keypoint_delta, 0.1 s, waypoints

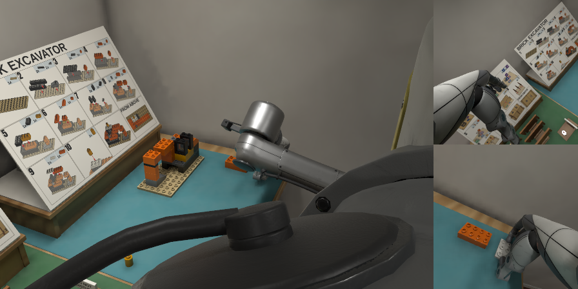R 120 570 851, -10 99 7, 54 -1 84, 22, tips 15 24 122, 17 77 124, 7 47 80, -11 44 72. L -341 211 405, 0 100 0, 77 0 -63, 104, tips 9 10 133, 25 -112 135, 6 -113 135, -11 -113 131. Base. Camera 581, 0 50 87, 100 0 0

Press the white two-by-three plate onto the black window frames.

R499499500506500505497500492t501505500i501494500m500500500r500499500 L500500500 B500500500
